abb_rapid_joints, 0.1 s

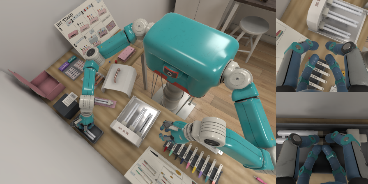R joints 68 43 -58 79 -128 67 1, 664 -217 24, 54 5 -84, -53 -75 -38, 11, tips 0 -16 121, 17 0 122, 0 9 122, -9 0 123. L joints 60 60 -22 125 -88 85 -34, 426 164 219, 29 -54 -79, -34 -83 44, 22, tips 0 18 123, 18 0 123, 0 -18 123, -18 0 123. Torso joints 334. Base. Camera 545 188 828, -29 -35 -89, -65 75 -9
T_ROB_R: MoveAbsJ [68.3,42.9,-58.0,78.7,-127.8,67.1,0.5], vmax, fine, tool0;
T_ROB_R: g_MoveTo 11.4;
T_ROB_R: Set_thumb [0.0,-15.7,121.5];
T_ROB_R: Set_index [17.2,0.0,122.4];
T_ROB_R: Set_middle [0.0,9.1,122.3];
T_ROB_R: Set_ring [-9.0,0.0,122.6];
T_ROB_L: MoveAbsJ [60.0,60.2,-22.0,125.4,-88.5,85.1,-33.5], vmax, fine, tool0;
T_ROB_L: g_MoveTo 22.2;
T_ROB_L: Set_thumb [0.0,17.8,123.4];
T_ROB_L: Set_index [17.8,0.0,123.3];
T_ROB_L: Set_middle [0.0,-17.8,123.5];
T_ROB_L: Set_ring [-18.1,0.0,123.4];
Set_torso [334.0];
Set_base [0.0,0.0,0.0];

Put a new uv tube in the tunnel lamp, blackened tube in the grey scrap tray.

T_ROB_R: MoveAbsJ [68.1,42.8,-58.1,78.5,-128.0,66.8,0.6], vmax, fine, tool0;
T_ROB_R: g_MoveTo 0.0;
T_ROB_R: Set_thumb [0.0,-8.4,118.1];
T_ROB_R: Set_index [3.0,0.0,115.3];
T_ROB_R: Set_middle [0.0,-4.9,114.2];
T_ROB_R: Set_ring [6.1,0.0,113.5];
T_ROB_L: g_MoveTo 22.0;
T_ROB_L: Set_index [17.5,0.0,123.6];
T_ROB_L: Set_middle [0.0,-18.1,123.6];
T_ROB_L: Set_ring [-18.0,0.0,123.4];
Set_base [-0.2,0.0,0.0];
